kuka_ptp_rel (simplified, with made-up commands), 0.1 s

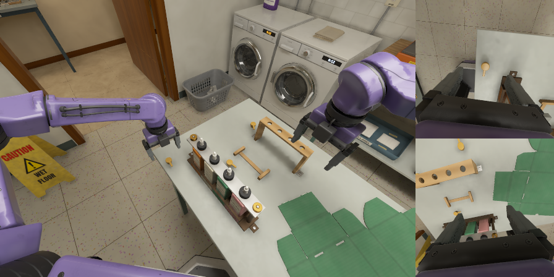R joints 146 53 45 117 91 97 67, 434 -227 258, 0 1 -100, -74 -67 -1, 94. L joints 114 47 52 105 -56 -80 -68, 493 223 91, -1 0 -100, 64 -77 -1, 94. Torso joints 800. Base. Camera 126 10 650, 62 8 -78, 13 -99 0

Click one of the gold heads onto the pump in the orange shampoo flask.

R: PTP_REL {A1 1.80, A2 2.04, A3 -3.06, A4 -2.45, A5 -2.28, A6 1.78, A7 -9.42}
L: PTP_REL {A1 -0.02, A2 -0.04, A3 -0.04, A4 -0.13, A5 0.06, A6 0.05, A7 -0.14}
